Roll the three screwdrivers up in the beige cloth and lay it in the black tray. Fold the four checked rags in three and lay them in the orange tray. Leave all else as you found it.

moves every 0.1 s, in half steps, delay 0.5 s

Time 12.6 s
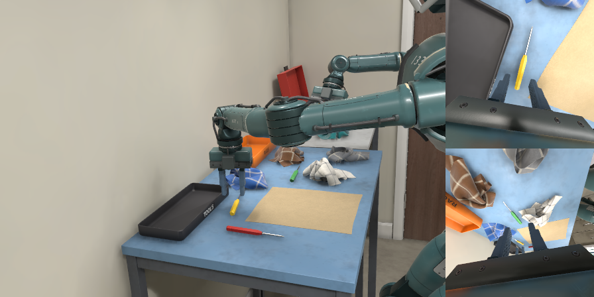C516 R575588601465587466582510444036e671539615 L500613527500600500598500479040e529548459

R460512463517486486500e417504496
R461506468520488489500e420494493
R464502472521488491500e428490491
R470498478521490491500e434486489
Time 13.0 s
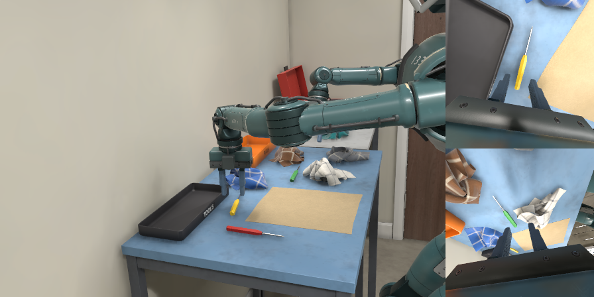C516 R566597591480591464587500450036e654551617 L500614527500600500598500479040e530548458

R473496483522492492500e442484488
R476494486521492494500e449482488
R480492491517494496500e457482488
R482492494516496497500e467480491
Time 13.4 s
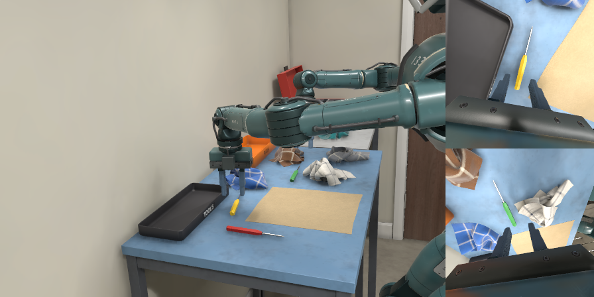C516 R557599584492597475591497459036e636552617 L500614527500600500598500479040e530548458

R486492496514496499500
R489494496510498500500
R493496498507498499500
hold
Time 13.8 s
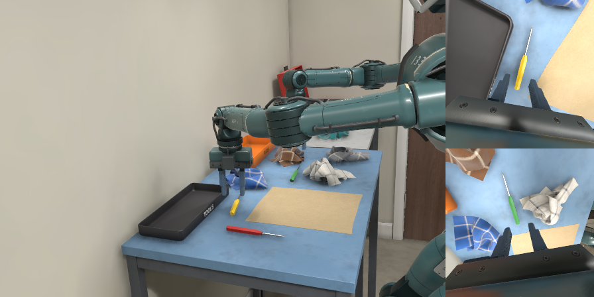C516 R551598580499599490593498464036e623549614 L500613527500600500598500479040e530548459

R498500501500500500500
R500500500
hold
hold
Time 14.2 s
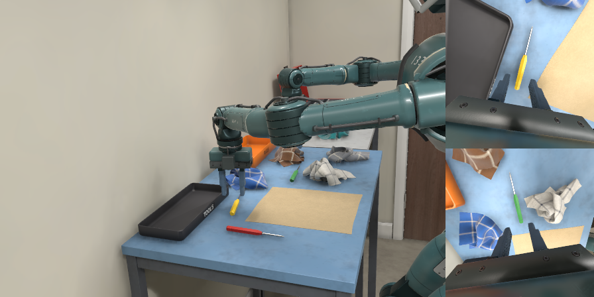C516 R549596579500600499594500466036e617546612 L500614527500600500598500479040e530548459

hold
R500518500 L500506500
R500534500 L502510499
R500548500 L502514499
R500552500 L502516499
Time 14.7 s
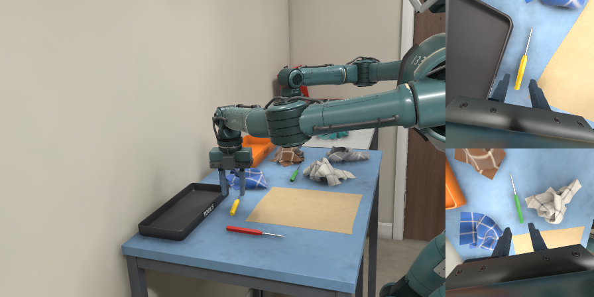C516 R548596579500600500594500466036e616546612 L500614527500600500598500479040e530548459

R502558499 L502518499
R502558499 L502516499
R500554500e500514497 L502516499
R500548500 L502516499
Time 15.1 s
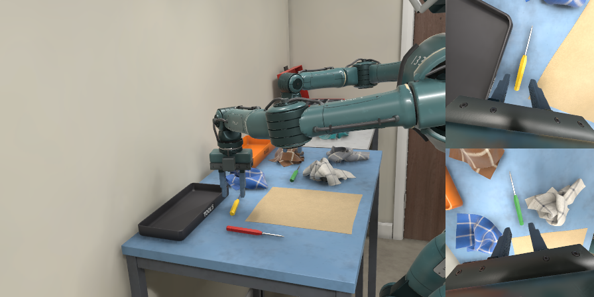C516 R548601579500600500594500466036e616547612 L500615527500600500598500479040e530549458

R500540500 L500512500
R502530499 L500508500
R500516500
hold
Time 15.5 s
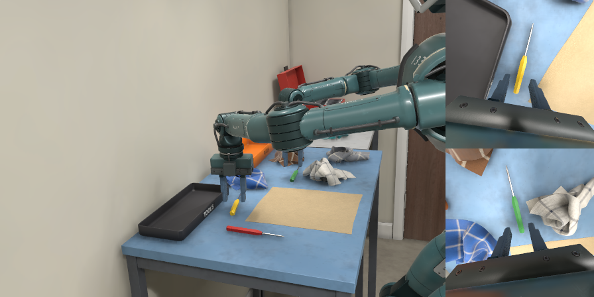C516 R549613579500600500594500466036e616552611 L500618526500600500598500479040e530551458

R500500500
hold
L500502500
L500504500
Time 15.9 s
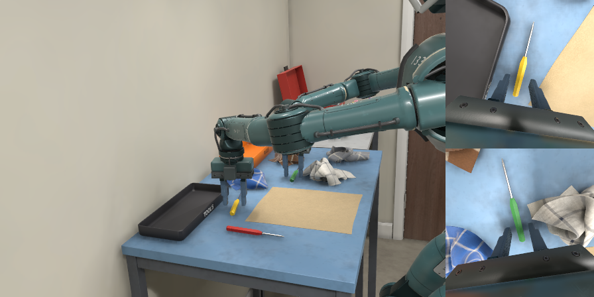C516 R549621579500600500594500466036e616555610 L500621526500600500598500479040e530552459

L500508500
L500510500
L500510500
L500510500
L500510500
L500510500
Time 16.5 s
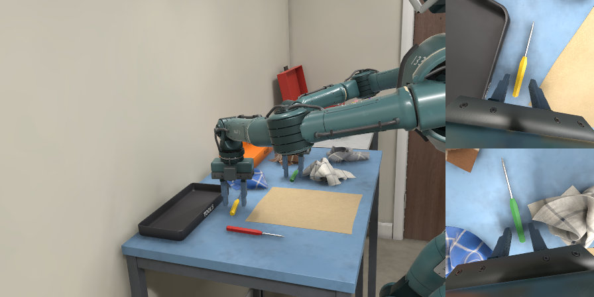C516 R548621579500600500594500466036e616555610 L500621526500600500598500479040e530552459

L500508500
L499508498
L500500500
hold
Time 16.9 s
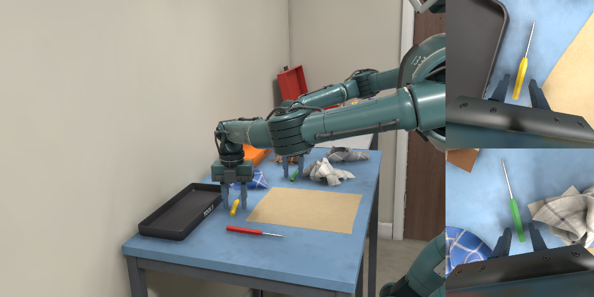C516 R548621579500600500594500466036e616555610 L500623526500600500598500479040e531554459

hold
L499500498
hold
hold
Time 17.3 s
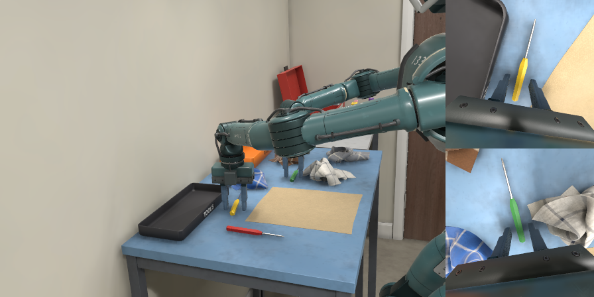C516 R549621579500600500594500466036e616555610 L500624526500600500598500479040e531554459

R500502500
R500506500
R500510500
R500510500
R500510500
R500508500
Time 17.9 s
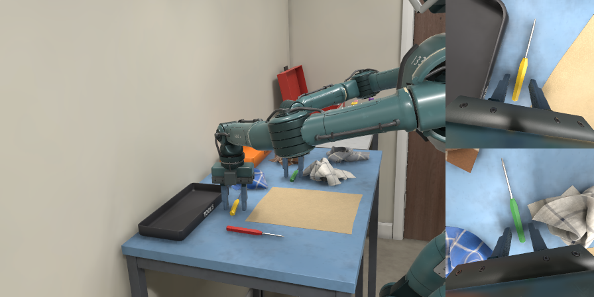C516 R548621579500600500594500466036e616555610 L500624526500600500598500479040e531554459

R500500500
hold
hold
hold
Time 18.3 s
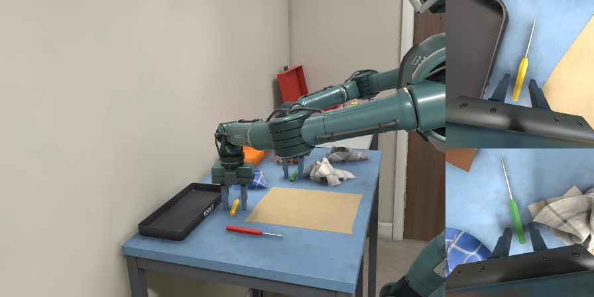C516 R548623579500600500594500466036e616556610 L500624526500600500598500479040e531554459

hold
hold
R500498500 L500498500
R500496500500500500496 L500496500500500500496
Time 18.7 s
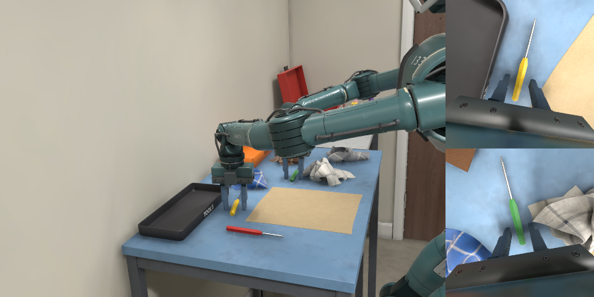C516 R549623579500600500594500466036e616556610 L500624526500600500598500479040e531554459

L500496500
R500498500500500500496 L500498500500500500496
L500500500500500500496
R500500500500500500496
L500500500500500500496
R500500500500500500496
L500500500500500500496
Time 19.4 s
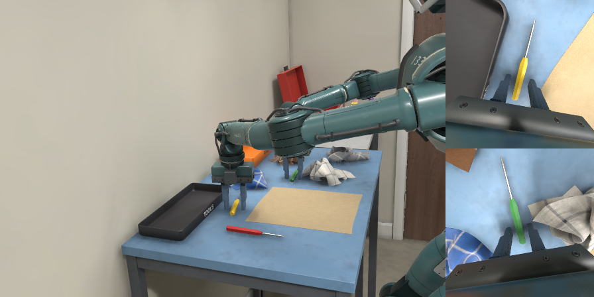C516 R548622579500600500594500466029e616556610 L500624526500600500598500479036e531554459

R500500500500500500496
L500500500500500500496
R500500500500500500496
L500500500500500500496
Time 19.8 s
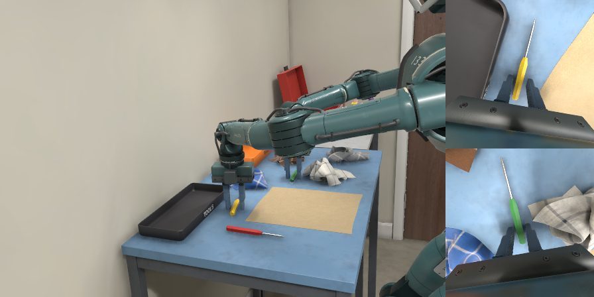C516 R548622579500600500594500466021e616556610 L500624526500600500598500479028e531554459

R500500500500500500496
L500500500500500500496
R500500500500500500496
L500500500500500500496
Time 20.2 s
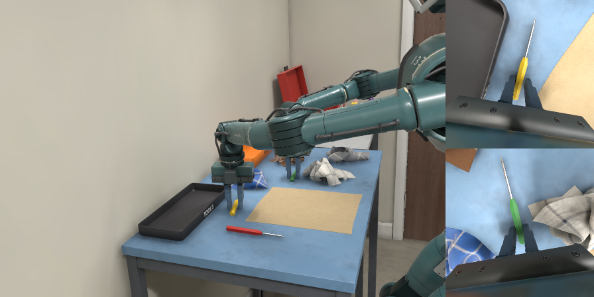C516 R548622579500600500594500466015e616556610 L500624526500600500598500479020e531554459

hold
L500500500500500500496
hold
hold
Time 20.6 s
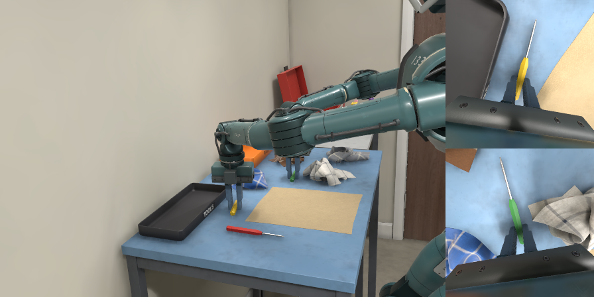C516 R548622579500600500594500466014e616556610 L500624526500600500598500479014e531554459

R500478500 L503480500
R500454500 L506458498
R500440500 L507446497
R500440500 L509448495
R500450500 L512462496500502500500
R503462500 L521480494500504500500
R511474494500502500500 L536492491500506500500
R518480490 L554498487500508500500
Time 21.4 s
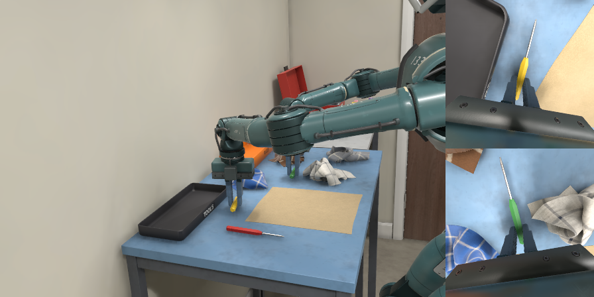C516 R548618579500600500594500466014e616554610 L501620526500600500598500479014e530552458

R526484487500504500500 L574500484499508498500e493496467
R533484484 L590500481499508498500
R540486480499502498500 L599500482500508500500
R544488477499502498500 L603502481500508500500
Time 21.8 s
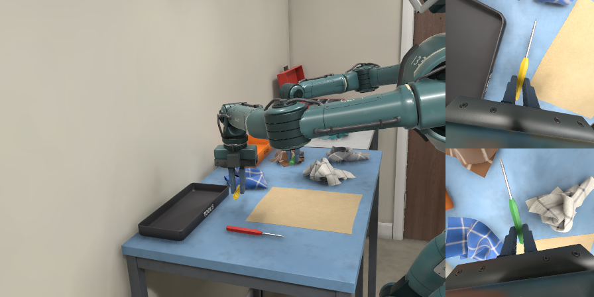C516 R549607579500600500594500466014e617550611 L504611525500600500597500478014e528548454

R545490476 L603500481499508498500
R544490477500504500500 L596500481499510498500
R542492479 L587500483499510498500e500500500
R539494478499502498500 L571502486499508498500
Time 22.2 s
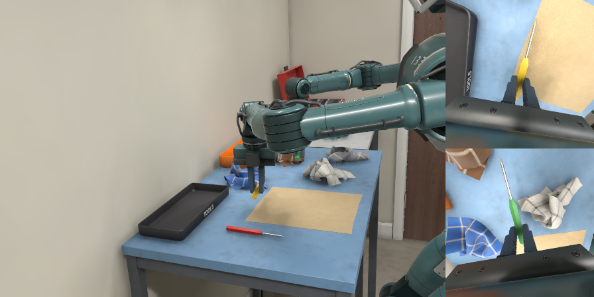C516 R554603576499600500593501464014e620549613 L519611522500600500596500472014e527548447

R535496479500502497500 L549502491500508500500
R529498482 L529504494500506500500
R523500481500502500500e504492502 L515514496
R520500481e505494503 L509526498
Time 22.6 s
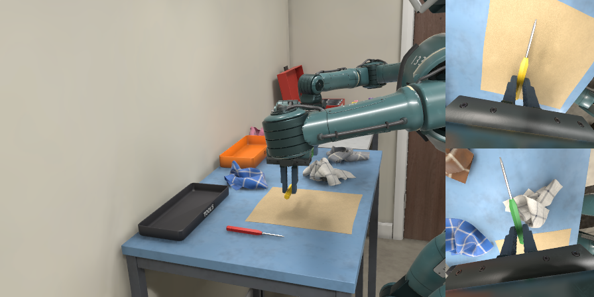C516 R563601571499600500593500462014e625548615 L540611517500600500594500466014e527550444

R516500479 L504536499
R516500479 L502542499
R513500481 L502538499
R510500487 L500530500
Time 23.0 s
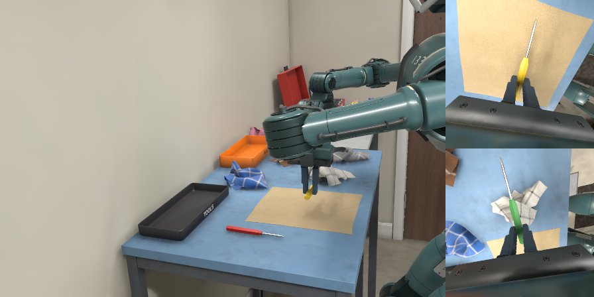C516 R571600567500600500592500461014e628548616 L552611515500600500592500461014e527550444

R505500493 L500516500
hold
hold
R500500500 L500500500
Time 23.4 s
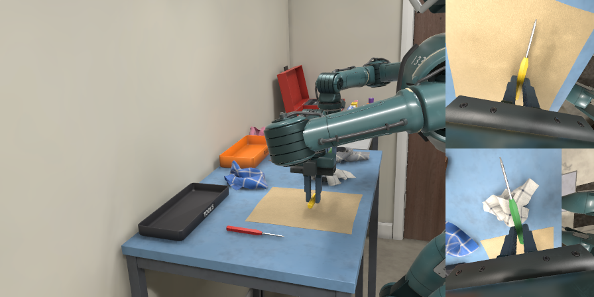C516 R575600563500600500592500460014e628548616 L553618515500600500592500461014e528554444

L500504500
L500508500
L500508500
L500508500
L500500500
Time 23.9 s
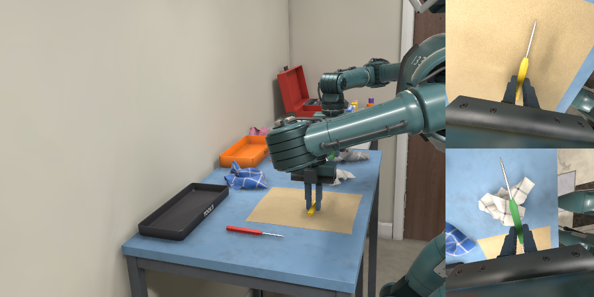C516 R576600561500600500592500460014e627548616 L553622515500600500592500461014e528556444

hold
hold
hold
hold
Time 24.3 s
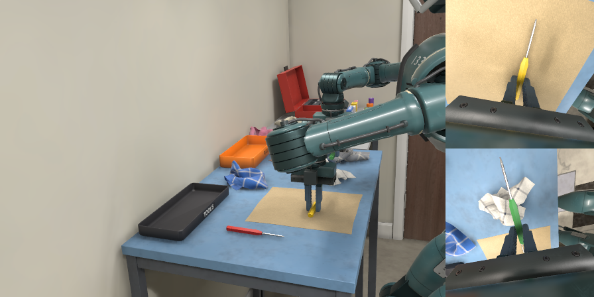C516 R576600561500600500592500460014e627548616 L553623515500600500592500461014e528557444

hold
L500500500500500500516
hold
hold
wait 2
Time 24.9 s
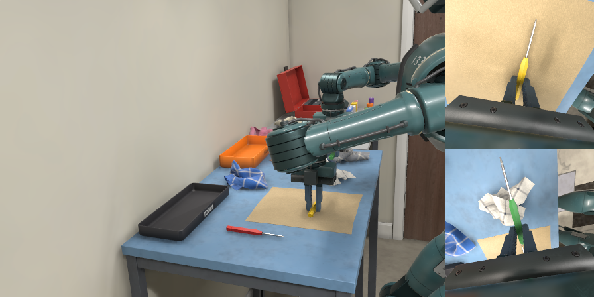C516 R576600561500600500592500460014e627548616 L553623515500600500592500461014e528557445

hold
hold
hold
L500474500500500500504
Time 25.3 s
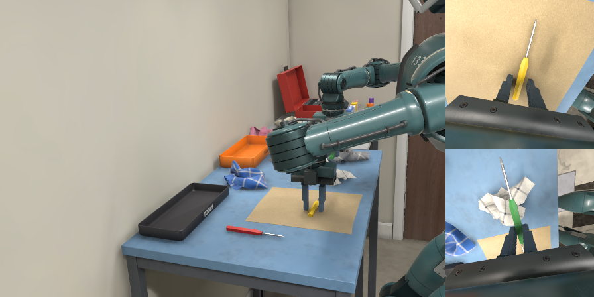C516 R576600561500600500592500460014e627548616 L553623515500600500592500461030e528557444

L500448500500500500506
L499442498500498500500
L499454498499494498500
R499500496 L493468495500484500500
R497500490 L488482492500474500500
R496500483 L480488485500468500500
R495502478 L471490480500466500500
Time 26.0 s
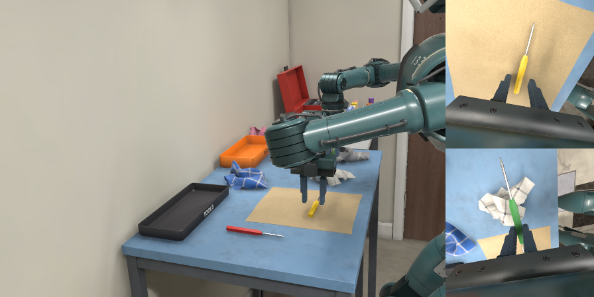C516 R576600561500600500592500460014e627548616 L553616515500600500592500461036e528554444

R493502472 L464490475500466500500
R492502468 L456490471500468500503
R490502462 L452492469500468500500
R490502459 L449492466500468500500
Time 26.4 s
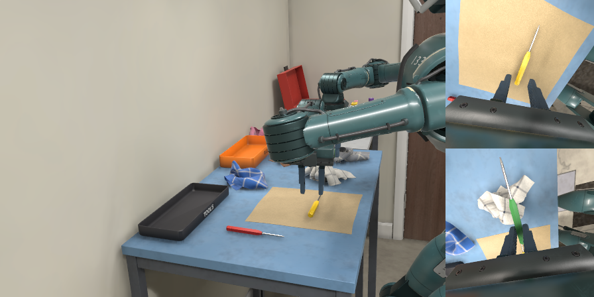C516 R576600560500600500592500460014e626548615 L552611514500600500596500471036e527551443

R487502456 L445494464500468500500e502490458
R488502453 L444494466500468500500e502486458
R487502452 L444496466500468500500
R487504452 L444496469500468500500
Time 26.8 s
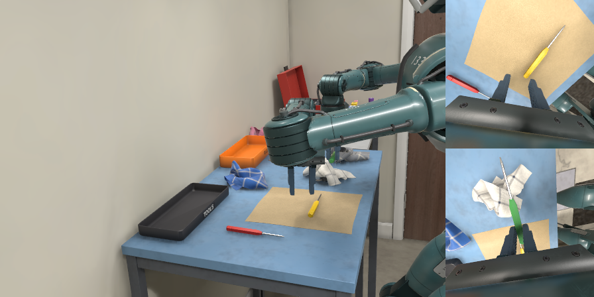C516 R574600553500600500592500460014e620550613 L543608508500600500600500498039e526550436

R485504453 L445496470500468500500
R485504453 L447498473500466500500
R487504452 L451498478500466500500
R486504455 L453498484500468500500
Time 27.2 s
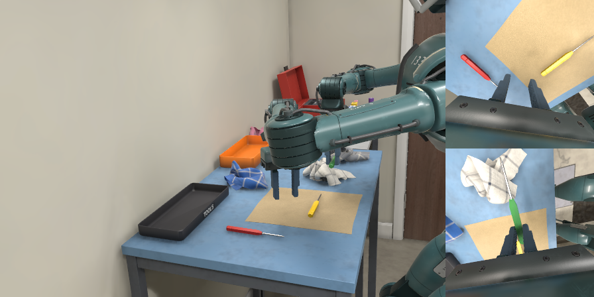C516 R571601543500600500592500460014e611552608 L531607500500600500597500523039e527548427

R486506457 L458500490500468500500
R485506456 L459502494500468500500
R482510450 L460506499500468500500
R480512447 L459510500501468502500
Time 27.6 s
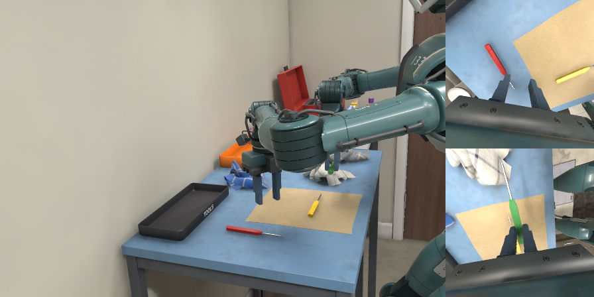C516 R568602533500600500592500460014e601554602 L519606494500600500589500546039e528548420

R480516447 L458514503501468502500
R481520448e468506454 L461516503500468500500
R485522456 L467518504500468500500
R488522466 L476520502498468501500e499502511
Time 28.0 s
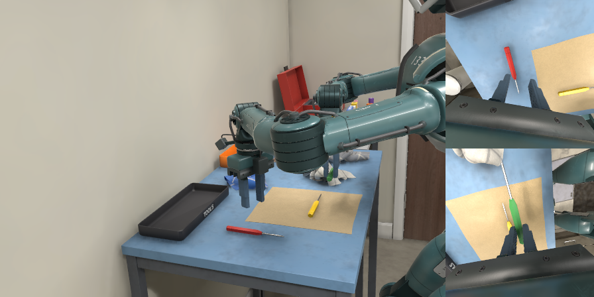C516 R565603523500600500592500460014e593555594 L510606492501600500575499566039e528548419

R494524479 L486522501498476501500
R497528493 L493524501500486500500
R500536500 L499528498500494500500
R501540502 L500530500
